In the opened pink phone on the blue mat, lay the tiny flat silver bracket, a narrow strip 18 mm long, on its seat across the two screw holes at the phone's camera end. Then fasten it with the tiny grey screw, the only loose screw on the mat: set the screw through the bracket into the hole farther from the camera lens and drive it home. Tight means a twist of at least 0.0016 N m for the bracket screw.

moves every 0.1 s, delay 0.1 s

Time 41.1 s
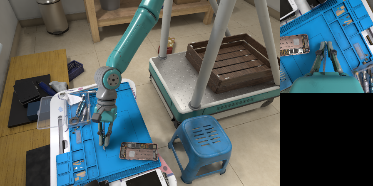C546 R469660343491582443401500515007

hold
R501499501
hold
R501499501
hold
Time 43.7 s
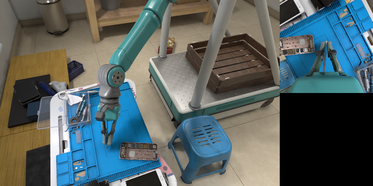C546 R472657342492582444401500515005

R527498495499497500500
R526498495500497500500
R521499496500497500500
R517501497
R511503498
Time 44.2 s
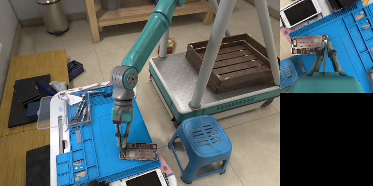C546 R486657339495582443400500509005

R506504499
hold
hold
hold
R500499500
R500500500
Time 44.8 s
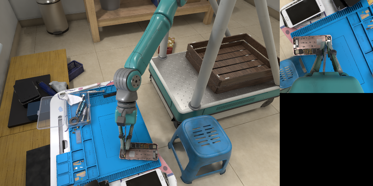C546 R488658339495582443400500508005

R500500500
hold
R500499500
R501500501
hold
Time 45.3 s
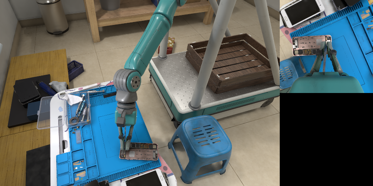C546 R488659338495582443400500508005

hold
R501499501
R501498501
hold
R501499501
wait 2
R500500501500500500510
R500500501500500500505
hold
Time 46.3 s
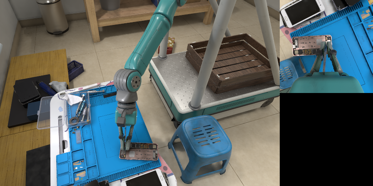C546 R488659339495582443400500509005

hold
hold
R501499500
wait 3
R500499500500499501503
hold
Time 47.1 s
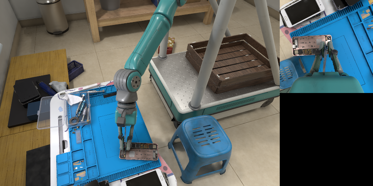C546 R488659339495582443400500509010

R501499500500500500500
R501499501500500500495
R501499501500500500500
R500499500
hold
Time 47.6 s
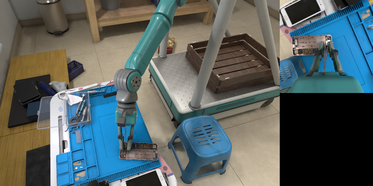C546 R488659339495582443400500508014

hold
hold
hold
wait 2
R501496501
R501492501500501500500
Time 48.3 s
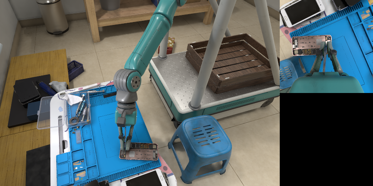C546 R488659339495582443400500508006

R501491500502505499500
R501493499505509499500
R501494499507511499500
R501495500507512498500
R502495500507512498500
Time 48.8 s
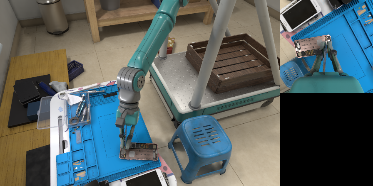C546 R488656338490586451402501521006

R502495500507512498500
R501495499507512499500
R501495499506510499500
R501496500504506499500
hold
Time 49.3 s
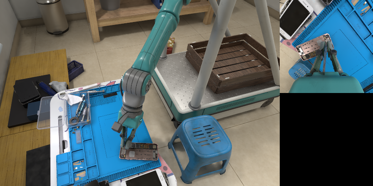C546 R489655338483592464409500541006

hold
R500500501499495500500
R499501500498489500500
R499502500498487501500
R499501500498487501500
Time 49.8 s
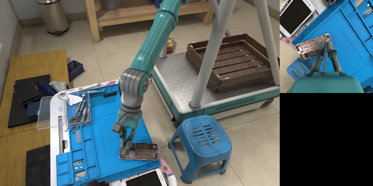C546 R489655338487591462405500532006

R499501501498487500500
R498500500498488500500
R499501500498490501500
R499501500499492501500
R500502501499495500500
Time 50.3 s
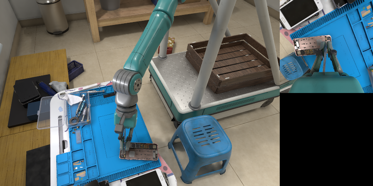C546 R488657337495590457401500511006

R500502500
R501501501
R501498500500500500500
hold
hold
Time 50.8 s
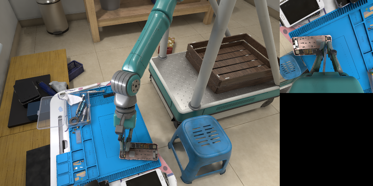C546 R488658337496590456400500508006

hold
R500499501
hold
R500499501
R501500501
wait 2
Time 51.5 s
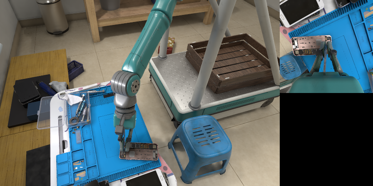C546 R488659337496590456400500508007

R501498501
hold
R501497501
hold
R501499500
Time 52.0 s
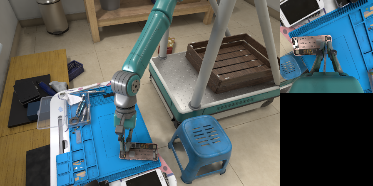C546 R488658337496590456400500508006

R501500500
hold
R500500501
hold
hold
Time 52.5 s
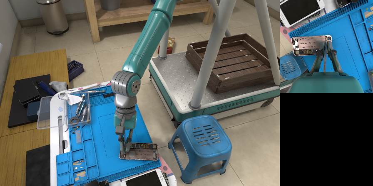C546 R488659337496590456400500508006

hold
R501500502500500500497
hold
hold
hold
hold
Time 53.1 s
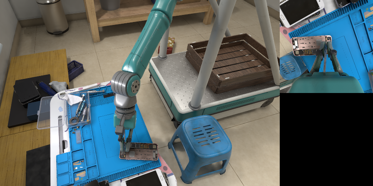C546 R488659337496590456400500508006

hold
hold
hold
R501499501501500500508
hold
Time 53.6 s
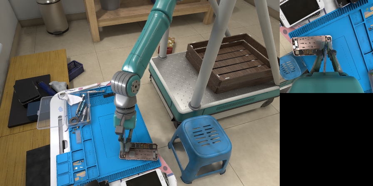C546 R488659337496590456400500508005

hold
hold
hold
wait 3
R501498502
hold
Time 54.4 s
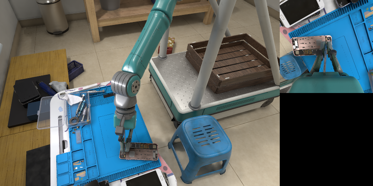C546 R488659337496590457400500508005

R500500501
hold
hold
hold
R501499501
R501498501
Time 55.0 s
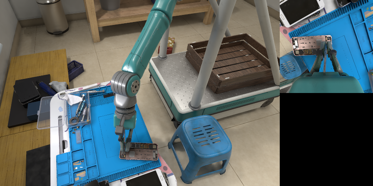C546 R488659337497590457400500508005

hold
R500500501
hold
hold
hold
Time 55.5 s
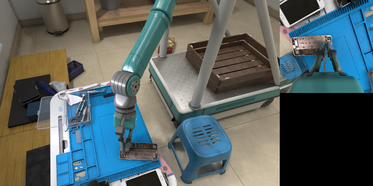C546 R488659337497590457400500508005

R501498501
hold
hold
hold
R500498500500500500510
R500498500500500500506
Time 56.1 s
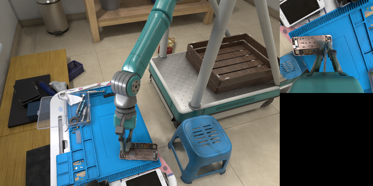C546 R488659337497590457400500508005

hold
hold
hold
hold
hold
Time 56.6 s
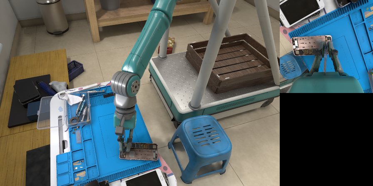C546 R488659337497590457400500508011

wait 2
R501499501499500500497
hold
R500498501500500500500
R500498501
hold
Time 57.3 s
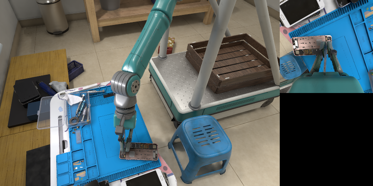C546 R488659337497590457400500508007

hold
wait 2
R501496501
R501493502
R500491507
R500490513
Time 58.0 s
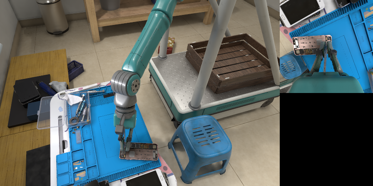C546 R488658338497590457400500508007

R500493522500503500500
R499496529500506500500
R498499534500507500500
R498500535501508500500
R499501534501508500500
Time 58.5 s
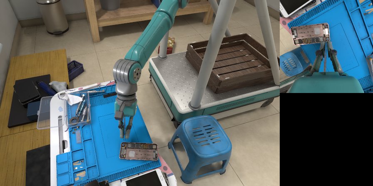C546 R487655350494590457401500515007

R499502531501507500500
R499504521500505501500
R500505510
R500503504500501500500
R500501502
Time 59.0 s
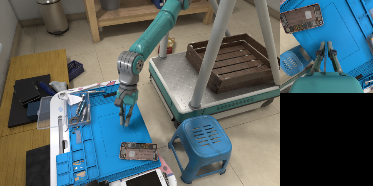C546 R487657363489590459403500525007

hold
hold
R501500502
R502502504
R502503505
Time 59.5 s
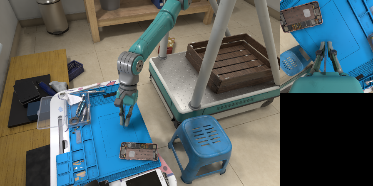C546 R487658364489591459403500526007

R502502505
R501502503
R500502501
hold
hold
R500500499
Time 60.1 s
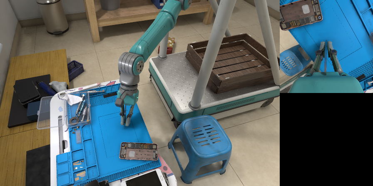C546 R487660365489591459403500526007

R500500497
R499500496
R499500496
hold
hold
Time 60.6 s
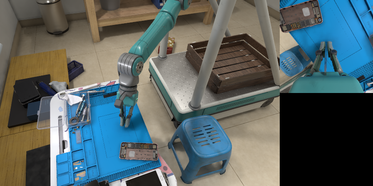C546 R487660363489591459403500526007

hold
R501499501
R501498500
R500497499
R500497498
R499498497
R499499497
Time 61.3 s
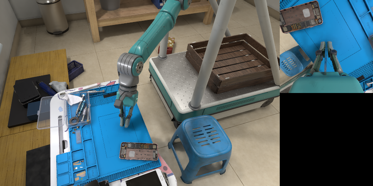C546 R486659363489591459403500526007

hold
hold
R500498500
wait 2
R501498500
R501497500
hold
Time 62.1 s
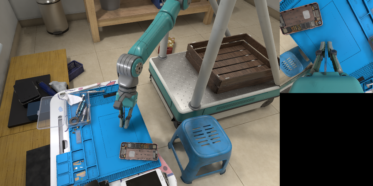C546 R486659362489591459403500526007

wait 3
R500498501
hold
R500499501
hold
R500499500
hold
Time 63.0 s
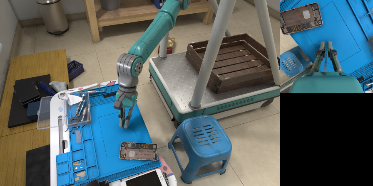C546 R486659362489591459403500526007

hold
R501498501
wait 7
R501499500
hold
hold
hold
R500498501
hold
hold
R500499500
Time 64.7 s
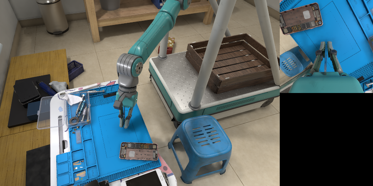C546 R486659362489591459403500526007

hold
hold
hold
R501498501
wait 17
R500499500
hold
hold
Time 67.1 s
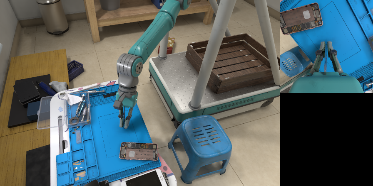C546 R486659362489591459403500526007

R501499501
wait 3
R500498501500500500497
hold
hold
R501499500500500500506
hold
R500498500500500500490
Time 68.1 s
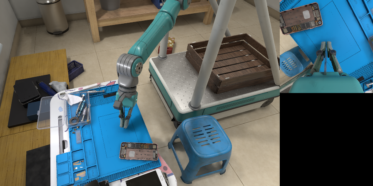C546 R486659362489591459403500526003

hold
hold
R501499501
hold
R501499501500500500510
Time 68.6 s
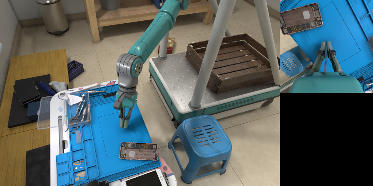C546 R486659362489591459403500526003

hold
hold
R500498500
R500498500500500500497
R500498500500500500494
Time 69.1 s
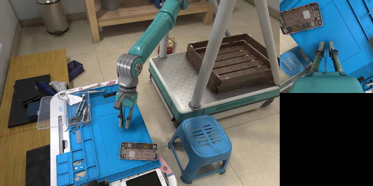C546 R486659362489591460403500526013

hold
hold
R501499501
R501499501500500501497
hold
